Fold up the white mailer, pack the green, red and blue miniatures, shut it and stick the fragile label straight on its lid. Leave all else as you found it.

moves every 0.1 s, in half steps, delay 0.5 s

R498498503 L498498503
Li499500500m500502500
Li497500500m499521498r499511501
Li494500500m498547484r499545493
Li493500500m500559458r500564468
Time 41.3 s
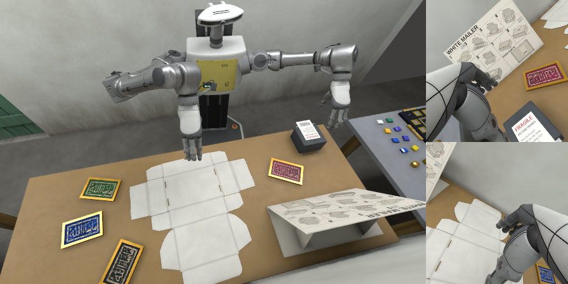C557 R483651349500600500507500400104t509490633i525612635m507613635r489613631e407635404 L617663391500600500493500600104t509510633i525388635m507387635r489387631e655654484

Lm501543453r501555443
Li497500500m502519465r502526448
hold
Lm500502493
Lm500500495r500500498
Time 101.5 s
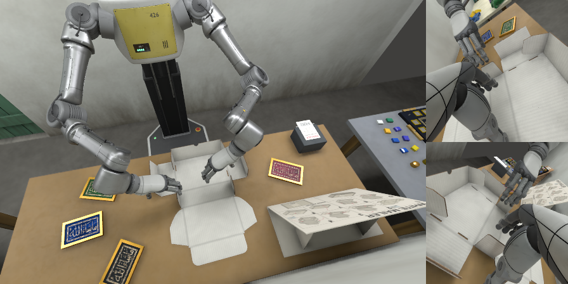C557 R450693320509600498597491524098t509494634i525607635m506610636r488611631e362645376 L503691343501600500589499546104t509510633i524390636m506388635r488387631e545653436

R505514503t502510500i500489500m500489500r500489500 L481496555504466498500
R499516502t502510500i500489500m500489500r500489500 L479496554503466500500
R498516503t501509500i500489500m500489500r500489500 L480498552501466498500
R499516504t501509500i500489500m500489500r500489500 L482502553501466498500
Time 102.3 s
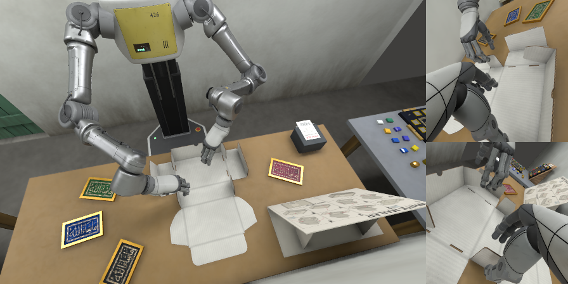C557 R460698322508600502597492523046t513519634i525579635m506582636r489584631e372645376 L496690366501600503554497584104t509510633i524390636m506387635r488387631e548667459

Rt500502500i500497500m500497500r500496500 L492552514501482498500
Ri500497500m500495500r500495500 L497558508501490498500
Rt501504500i500495500r500495500 L498558503
Rt501506500i500495500m500495500r500495500 L499556502
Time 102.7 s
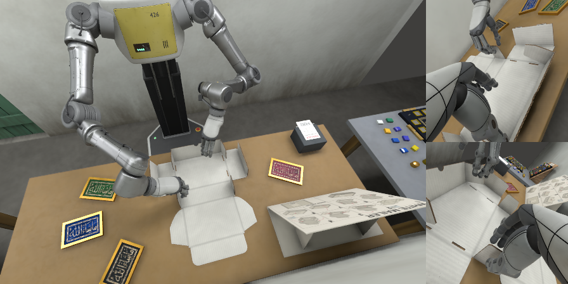C557 R460702323508600502597492523025t515529635i525570635m506572636r489571631e373646377 L493692377501600504529496595104t509510633i524390636m506387635r488387631e544675468

Rt501506500i500496500m500495500r500494500 L499544502
Ri500495500m500495500r500495500 L498522503
Rt501505500i500495500m500495500r500494500
Rt501505500i500495500m500495500r500495500 L499498502
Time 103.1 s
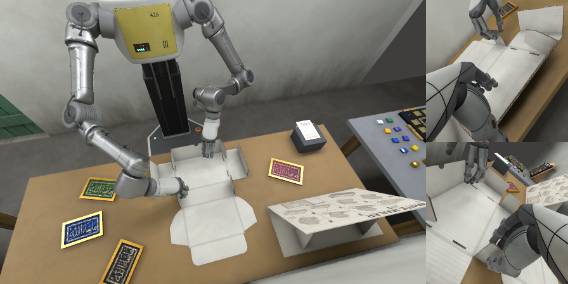C557 R460703322508600502597492523020t515532635i525567635m506568636r489567631e374647377 L492704381501600505514495599104t509510633i524390636m506387635r488387631e538681474

Rt501505500i500495500m500495500
Rt500502500i500498500m500499500r500499499
Rt501510497i499496498m500499499r500497499
Rt502518493i498492496m500497497r500496498
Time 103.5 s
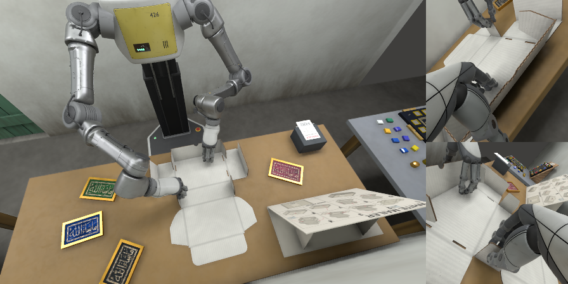C557 R460703322508600502597492523008t516538635i525562635m506562635r489560632e374647377 L492713381501600506515494599104t509510633i524390636m506387635r488387631e536683478

Rt502522491i498490495m500495497
Rt502520491
Rt502520492i498488495m500494498
R499498502t502520492i497487495 L500498500
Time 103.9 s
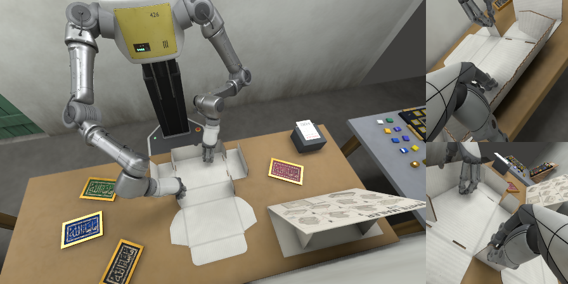C557 R460702322508600502597492523001t517540635i525557636m506557636r489557632e374647377 L492713381501600505515495599104t509510633i524390636m506387635r488387631e536683478

Rt502520492
R500496503t502520492
Rt502520492
R499498502t502521492
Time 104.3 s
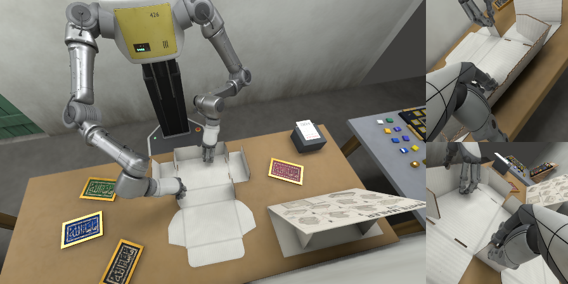C557 R460703322508600502597492523000t517543634i525557635m506557635r488556631e374647377 L492713381501600505515495599104t509510633i524390636m506387635r488387631e536683478

Rt502521492 L497500500
Rt502520492 L493498485504502501500
Rt502521492 L487494464510504500500
Rt501521492 L481490450512506496500
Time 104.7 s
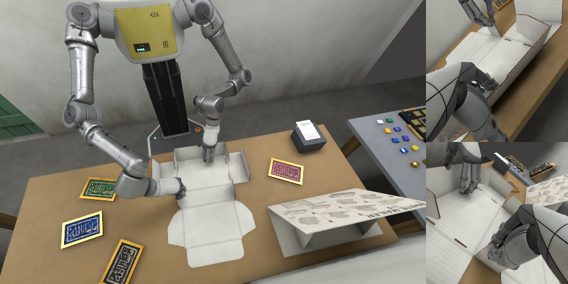C557 R460703322508600502597492523000t517543634i524557635m507556635r488555631e374647377 L492713381501600505515495599104t509510633i524390636m506387635r488387631e536683478

Rt501521492 L481490447512506496500
Rt501520492 L480490449514506498500
Rt501521492 L481490450514506498500
Rt501520492 L485502465508504499500
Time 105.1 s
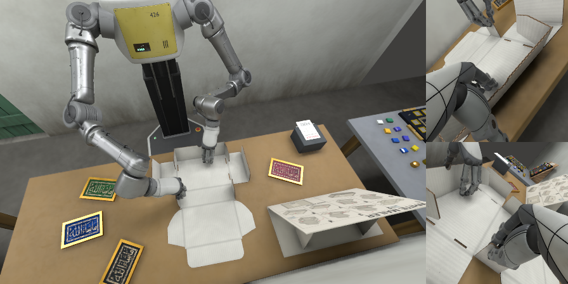C557 R460703322508600502597492523000t517543634i524557635m507556635r488555631e374647377 L491713378501600508516492598104t509510633i524390636m506387635r488387631e535683476

Rt501520492 L493518485t500498501
R497496515490504497500t501520491 L499520502
R495494531476510495500t501520491 Lm500495501
R494498543469510492500t501520492 L499518504t500497501m501494501
